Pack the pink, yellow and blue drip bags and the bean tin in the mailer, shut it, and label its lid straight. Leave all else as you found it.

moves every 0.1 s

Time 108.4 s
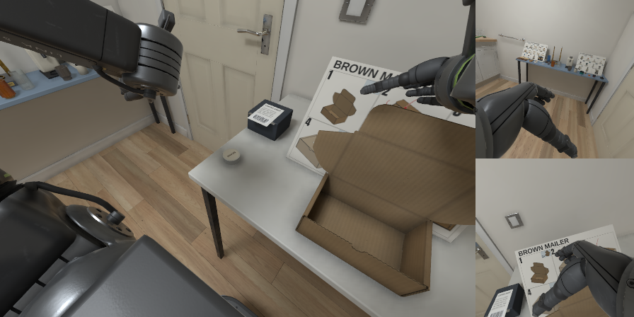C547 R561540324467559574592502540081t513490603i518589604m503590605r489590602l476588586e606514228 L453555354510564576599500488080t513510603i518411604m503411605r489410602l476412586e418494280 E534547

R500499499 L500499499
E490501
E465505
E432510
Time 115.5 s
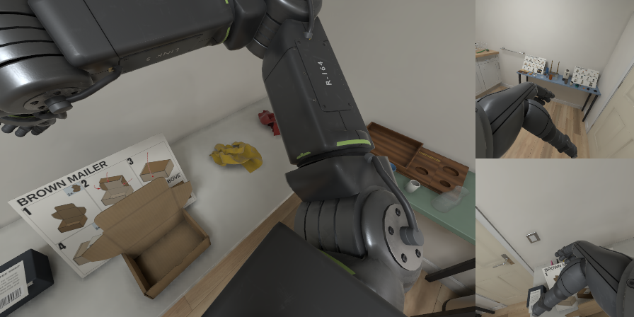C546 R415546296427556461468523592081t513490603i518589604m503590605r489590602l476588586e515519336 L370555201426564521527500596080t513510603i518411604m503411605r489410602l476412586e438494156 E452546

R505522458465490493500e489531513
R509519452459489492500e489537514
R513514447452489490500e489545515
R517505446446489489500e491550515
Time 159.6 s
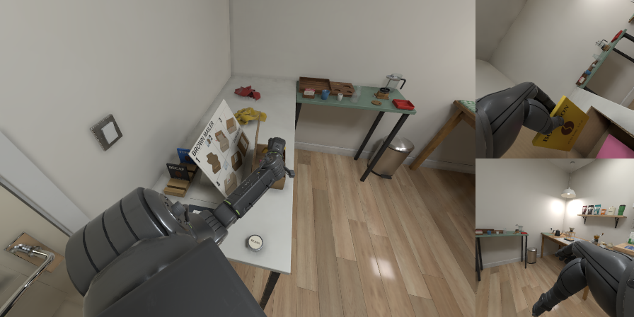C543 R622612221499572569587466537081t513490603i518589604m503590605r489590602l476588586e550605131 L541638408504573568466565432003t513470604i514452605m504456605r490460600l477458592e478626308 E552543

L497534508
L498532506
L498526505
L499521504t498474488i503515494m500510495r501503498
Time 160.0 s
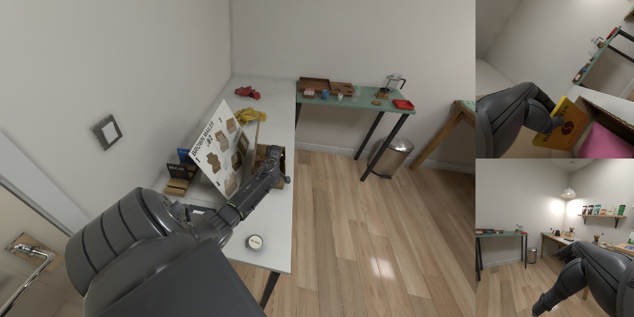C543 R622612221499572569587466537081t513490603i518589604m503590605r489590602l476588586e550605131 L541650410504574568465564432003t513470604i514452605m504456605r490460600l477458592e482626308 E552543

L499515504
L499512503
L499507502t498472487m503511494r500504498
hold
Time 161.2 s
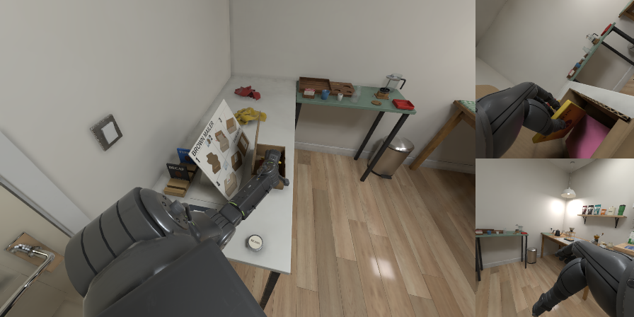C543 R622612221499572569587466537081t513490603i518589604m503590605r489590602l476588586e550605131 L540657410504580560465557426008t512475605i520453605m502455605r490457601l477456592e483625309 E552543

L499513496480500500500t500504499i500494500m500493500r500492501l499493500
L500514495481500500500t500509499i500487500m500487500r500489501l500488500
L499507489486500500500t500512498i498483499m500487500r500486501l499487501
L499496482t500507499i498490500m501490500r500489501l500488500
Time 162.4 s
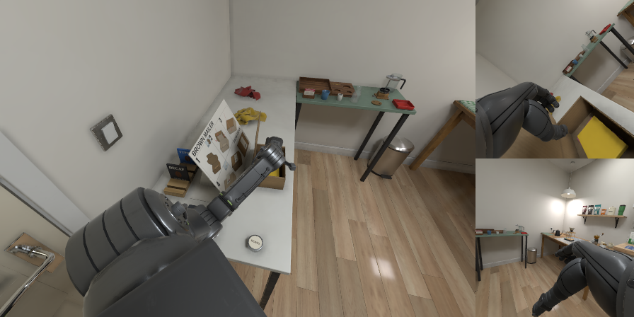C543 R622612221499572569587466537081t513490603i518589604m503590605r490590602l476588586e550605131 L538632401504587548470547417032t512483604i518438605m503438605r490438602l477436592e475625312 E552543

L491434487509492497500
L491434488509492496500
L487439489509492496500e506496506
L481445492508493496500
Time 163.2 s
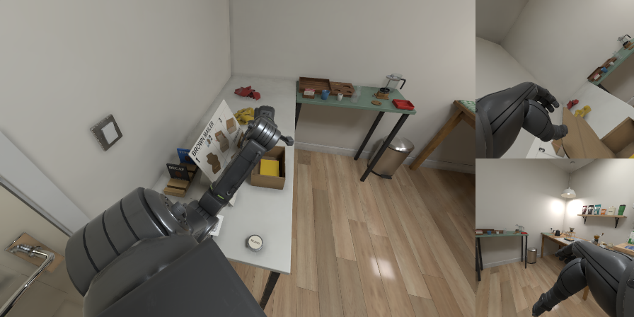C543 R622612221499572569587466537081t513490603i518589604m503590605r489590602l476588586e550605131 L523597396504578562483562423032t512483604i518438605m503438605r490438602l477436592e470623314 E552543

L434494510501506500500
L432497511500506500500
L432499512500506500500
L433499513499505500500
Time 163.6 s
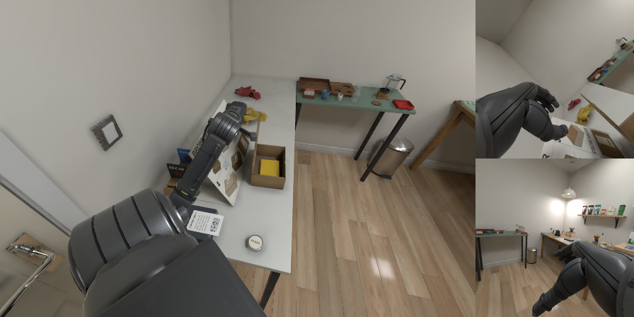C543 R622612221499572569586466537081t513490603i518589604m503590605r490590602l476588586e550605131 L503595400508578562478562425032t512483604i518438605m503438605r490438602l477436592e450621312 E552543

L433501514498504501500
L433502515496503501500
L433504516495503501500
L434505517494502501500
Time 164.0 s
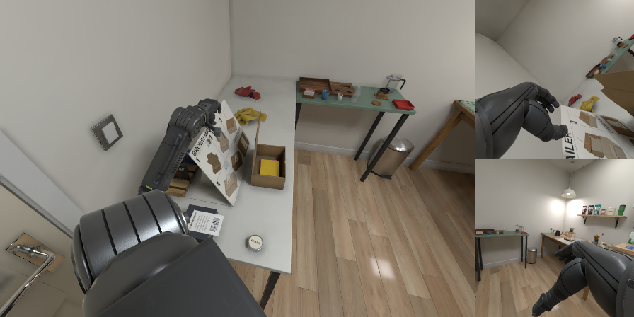C543 R622612221499572569586466537081t513490603i518589604m503590605r489590602l476588586e550605131 L477597405512581558472558424032t512483604i518438605m503438605r490438602l477436592e434616308 E552543

L435507517494502501500
L438510517494502501500
L445516516492502502500
L454524516489502503500
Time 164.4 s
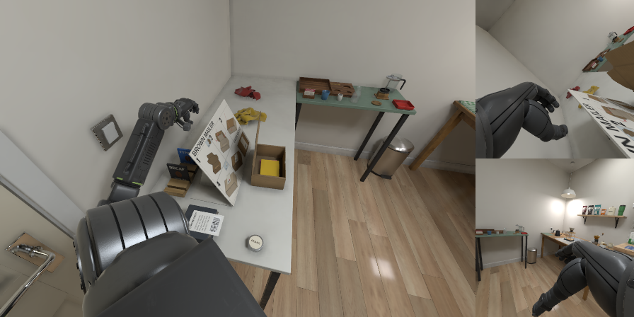C543 R622612221499572569586466537081t513490603i518589604m503590605r489590602l476588586e550605131 L456600411512585551469552420032t512483604i518438605m503438605r490438602l477436592e425609307 E552543

L465534515484501504500
L475543515481500505500
L482551514478500505500
L487555513478500506500
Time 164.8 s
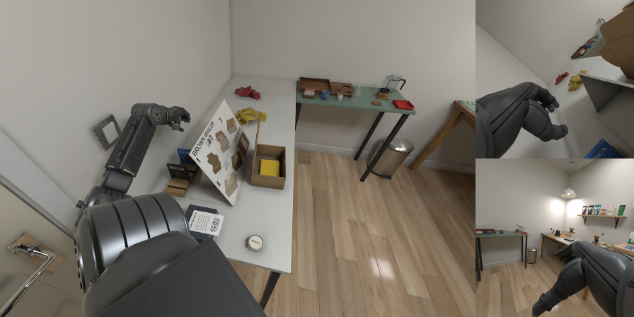C543 R622612221499572569586466537081t513490603i518589604m503590605r489590602l476588586e550606131 L445615416509595531466532412032t512483604i518438605m503438605r490438602l477436592e422602313 E552543

L490555511480499505500
L493553509483499505500
L497551506487499504500
L499546503490500503500
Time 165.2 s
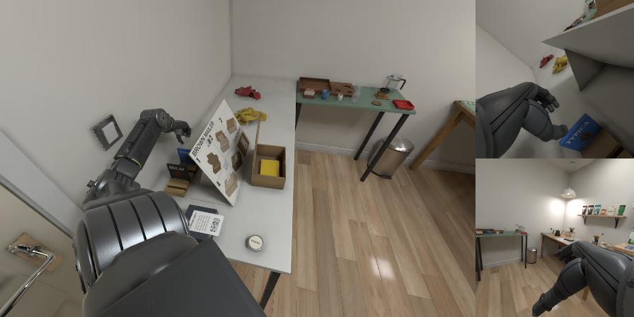C543 R622612221499572569586466537081t513490603i518589604m503590605r490590602l476588586e550606131 L442634419503599509465510407032t512483604i518438605m503438605r490438602l477436592e426598320 E552543

L501531500
hold
L500503499
hold
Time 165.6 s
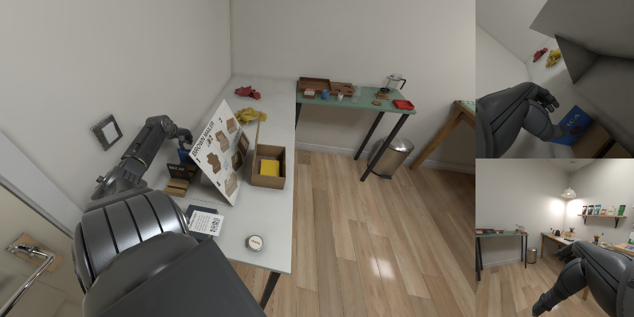C543 R622612221499572569586466537081t513490603i518589604m503590605r489590602l476588586e550606131 L442643419502600504465505406032t512483604i518438605m503438605r490438602l477436592e428598322 E552543

hold
L500505500500499500500t500498500i500501500m500503500r500503500l500501500
L499512501t500495500i500504500m500505500r500505500l500504500
L499517501m500505500
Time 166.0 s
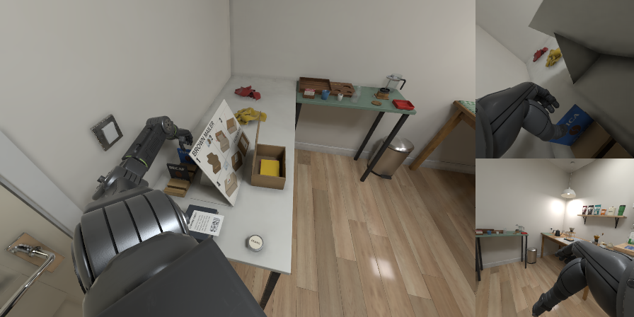C543 R622612221499572569586466537081t513490603i518589604m503590605r489590602l476588586e550606131 L442644420502600504466505406029t512482604i518440605m503441605r490441602l477438592e429599323 E552543

L499517501t500496500i500504500m500505500r499505500l500504500
L500517500t500496500i500503500m500505500r499505500l500505500
L500516499t500496500i500503500m500505500r500505500l500505500
L500511499t500496500i500503500m500505500r500505500l500506500
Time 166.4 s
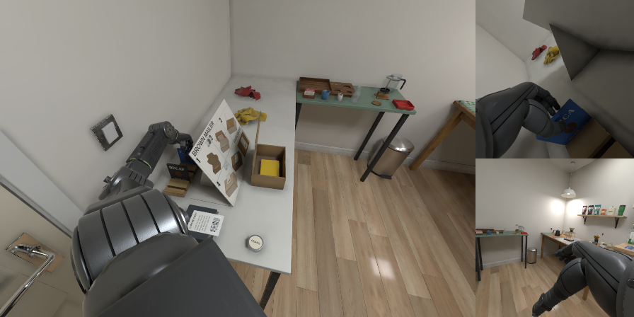C543 R622612221499572569586466537081t513490603i518589604m503590605r489590602l476588586e550606131 L442651420502600504466505406018t513476604i518444605m503447605r489447602l477444592e431600324 E552543

Lt500496500i500503500m500505500r500505500l500506500
Lt500496500i500503500m500505500r500505500l500506500
Lt500496500i500503500m500505500r500505500l500506500
Lt500496500i500504500m500505500r500505500l500506500
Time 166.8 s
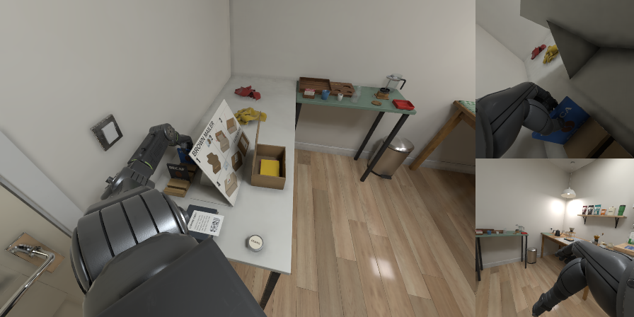C543 R622612221499572569586466537081t513490603i518589604m503590605r489590602l476588586e550606131 L442652420502600504466505406009t513472604i518448605m503453606r489453602l477451592e432601324 E552543

Lt500501500m500501500r500505500l500505499
Lt500501500i500504500
L500498499i500504500
L500493499i500504500r500501499
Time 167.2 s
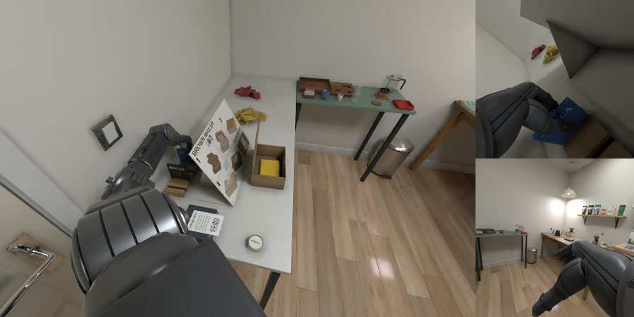C543 R622612221499572569586466537081t513490603i518589604m503590605r489590602l476588586e550606131 L442652420502600504466505406008t513474605i518452605m503454606r489457603l477456591e432601324 E552543

L500486499i500504500
L500479499t500491498i500502499m500502499r500501499l500501500
L499474498502500500500t502480493i499507497m500505498r501502499
L499463497505500499500t503471487i499512494m501508496r501503499
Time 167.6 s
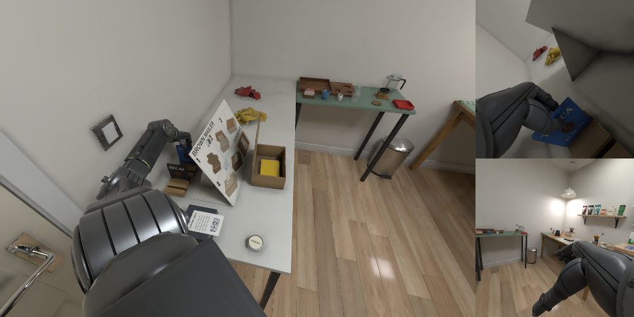C543 R622612221499572569586466537081t513490603i518589604m503590605r490590602l476588586e550605131 L442646420502600505466505406005t513471605i518453605m503455605r489458602l477457591e430599323 E552543

L499454495508500498500t503471486i499515493m501508496r501504498
L500447493513500497500i499517492m501509496
L501444490518500496500t502473487
L503443489521500495500
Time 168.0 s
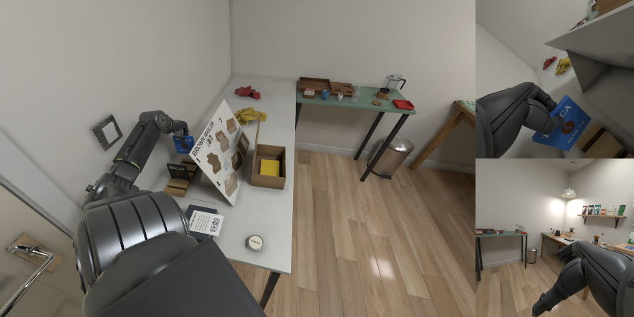C543 R622612221499572569586466537081t513490603i518589604m503590605r489590602l476588586e550606131 L442632419504599516466516407003t514470604i516453605m504456605r490459601l477457591e424600317 E552543

L505444489522500495500e490513474
L508445489522500495500t500473487i502518492r500500501
L512446489523500495500
L515446488523500495500
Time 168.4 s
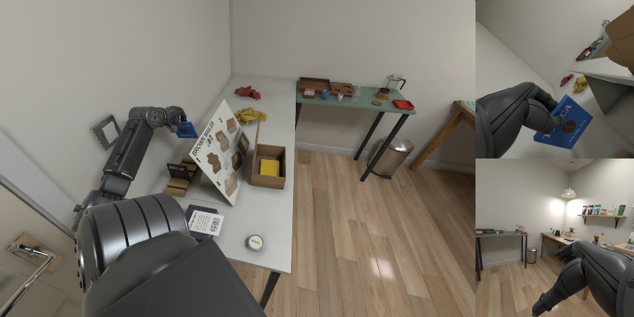C543 R622611221499572569586466537081t513490603i518589604m503590605r489590602l476588586e550605131 L445609416510589544468545417003t515470604i519453605m505456606r490458602l477457591e422605309 E552543

L517447488523500495500i497516493r501505498
L522452487523500494500
L528458486522500495500i496514493r501506497
L536468485516499496500
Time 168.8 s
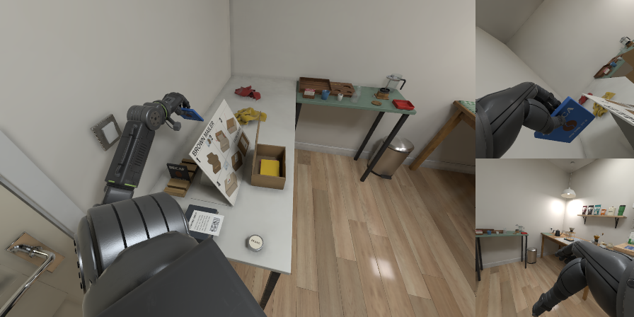C543 R622611221499572569586466537081t513490603i518589604m503590605r489590602l476588586e550605131 L452592413515573566472567432003t515471605i523455605m505456605r490457603l477457591e425611305 E552543

L544475484511498497500i494512494
L552484482507498498500t500469485i493509495m499507496
L558490480506498499500
L562494479505498499500i496513494
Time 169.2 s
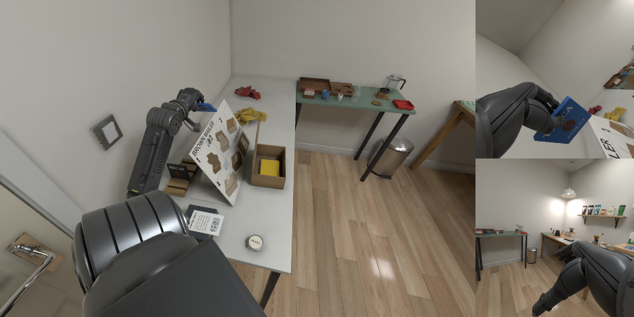C543 R622612221499572569587466537081t513490603i518589604m503590605r489590602l476588586e550605131 L469585407514565574475575439003t515470604i519453605m503457605r490460602l477457591e436619305 E552543

L563495479505497499500t499472487i498516493
L563496481504497499500
L563496482503497499500
L564497484501497499500
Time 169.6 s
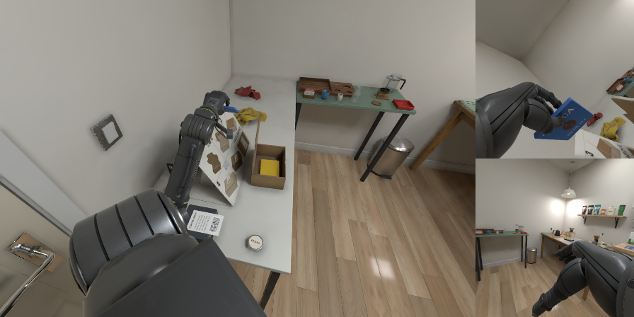C543 R622612221499572569587466537081t513490603i518589604m503590605r490590602l476588586e550605131 L488584401512562578478578441003t515472605i523456604m503457605r489458602l477457591e454626305 E552543

L564497485500497499500
L564498486499497500500t500469485i493512494
L564498487499497500500
L564498487499497500500e549496501
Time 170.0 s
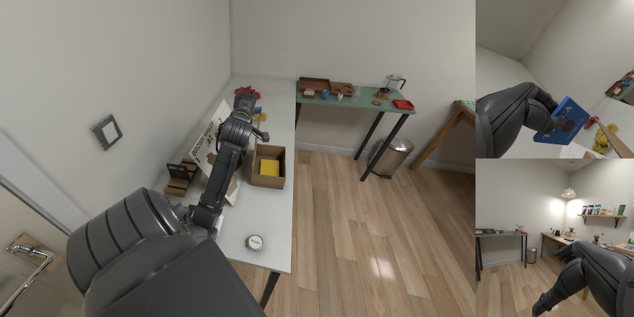C543 R622612221499572569587466537081t513490603i518589604m503590605r489590602l476588586e550606131 L510583396509562578481578440003t514471605i517454605m503457605r490460602l477457591e475628305 E552543

L563500488499497500500t500473487i502516493m501507496e537493505
L556506490499497500500e521492509
L548515493499497500500t498474487i503518492e511493508
L536528497e504499501
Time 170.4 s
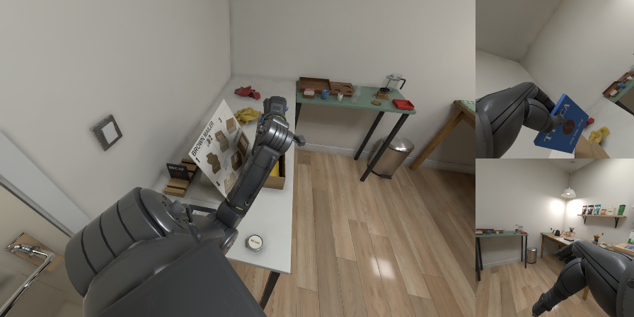C543 R622612221499572569587466537081t513490603i518589604m503590605r489590602l476588586e550605131 L533585393505563578484577438002t515469604i515452605m503457605r490462601l477457591e485626307 E552543

L526536500e501503493
L514530501e500505491
L506516500t497474487e500502495
Le500501499
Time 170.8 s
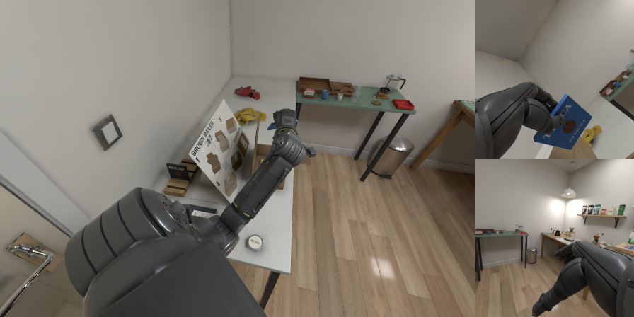C543 R622612221499572569587466537081t513490603i518589604m503590605r489590602l476588586e550605131 L541595393504563577484577438002t515469604i518452606m503456605r490460602l477457591e485627305 E552543

hold
hold
L500520503e489501500
L501540506500501501500t496474487
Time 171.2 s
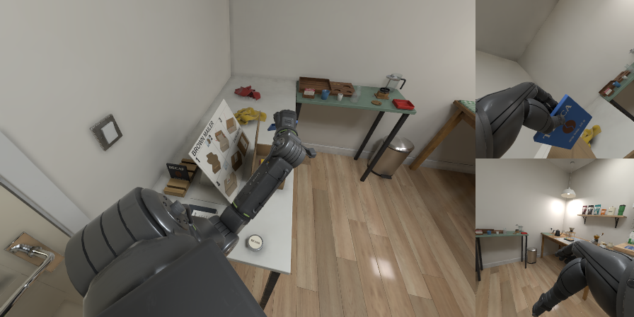C543 R622611221499572569587466537081t513490603i518589604m503590605r490590602l476588586e550605131 L541597393504563577484577438002t515470604i518453605m503456605r490460602l477457591e485627305 E552543

L502555509500502502500
L501559511499502502500
L500559514497501502500
L498558517495501502500
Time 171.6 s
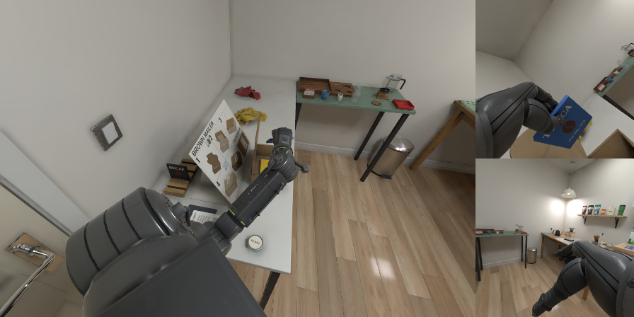C543 R622612221499572569587466537081t513490603i518589604m503590605r489590602l476588586e550605131 L542617397504564577481576438003t514470604i518453605m503456605r490460602l477457591e481629301 E552543

L497556519493500502500e500498505
L496553519493500502500
L495546516495500502500
L495539512
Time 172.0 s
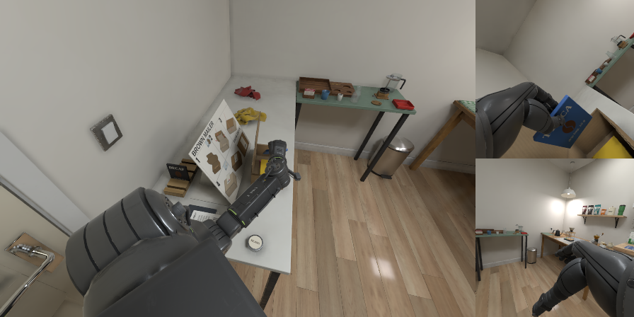C543 R622612221499572569587466537081t513490603i518589604m503590605r489590602l476588586e550605131 L541636403502570572479571432003t514470604i518453605m503456605r490459602l477457591e481628303 E552543

L495534509
L496530508t495473487m501508495
L497525507
L498519506
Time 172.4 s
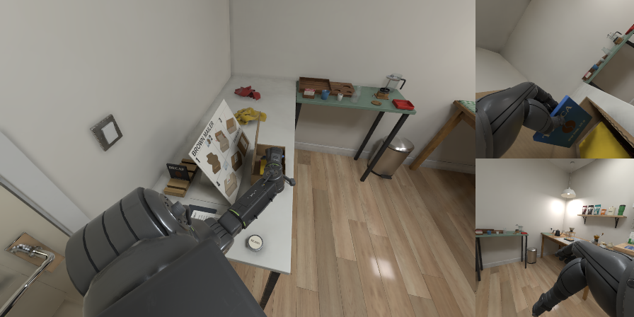C543 R622612221499572569587466537081t513490603i518589604m503590605r489590602l476588586e550605131 L540647406502570571479570432003t513470604i518453605m503456605r490459602l477457591e482628304 E552543

L498514504
L498511503
L499507502
L499503501
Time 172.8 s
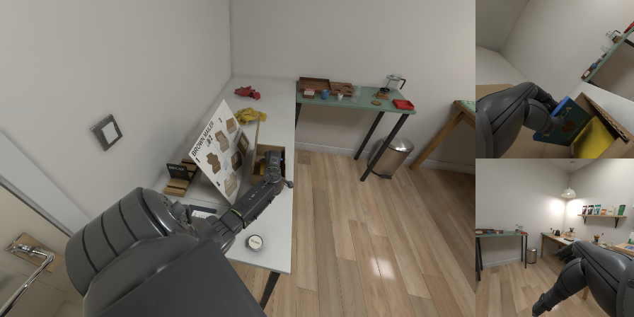C543 R622612221499572569587466537081t513490603i518589604m503590605r490590602l476588586e550605131 L540652408502570571479570432003t513471604i518454605m503456605r490459602l477457591e483627305 E552543

hold
hold
L499499499t497479491i499512495m501506497r501503498
L499500499499500500500t498493498i499504499m500502499r500501499
L499504499493500500500t500501500i500499500m500499500r500499500l500499500
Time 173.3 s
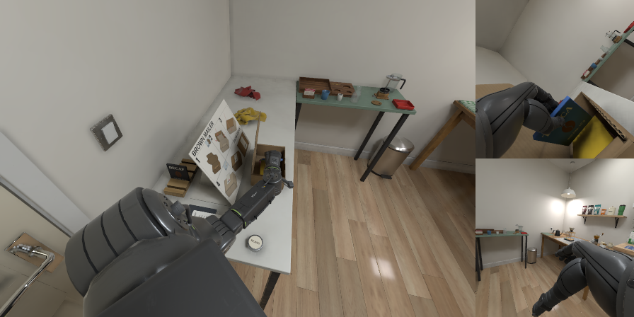C543 R622612221499572569587466537081t513490603i518589604m503590605r489590602l476588586e550605131 L540652408502570571478570432004t513471605i518453605m503456605r490458602l477457591e483627305 E552543

L499507499487499500500t500501500i500499500r500499500l500498500
L499510498482500500500t500501500i500498500m500498500r500498500l500497500
L499511497480500500500t499501500i500498500m500498500r500498500l500497500
L499514497479500500500t499504500i500494500m500493500r500493500l500493500
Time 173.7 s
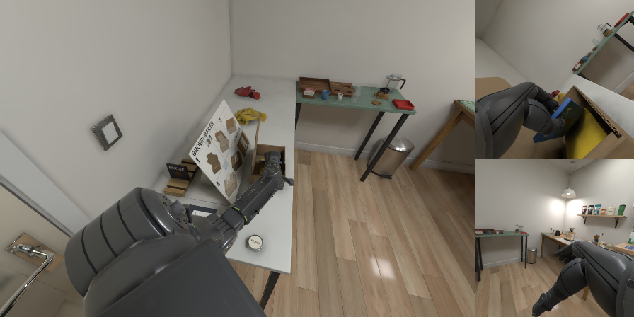C543 R622612221499572569587466537081t513490603i518589604m503590605r489590602l476588586e550605131 L540655407502580560479559422008t514474605i518451606m503454605r490457602l477455591e484626306 E552543

L499514495481500500500t499510499i500489500m500487500r500488500l500486500
L500506488486500500500t499511499i500488500m500487500r500485500l499487501
L499496482t500507500i500493500r500489500l500490501
L501481483497501499500t500502500m500496500r500493500l500494500
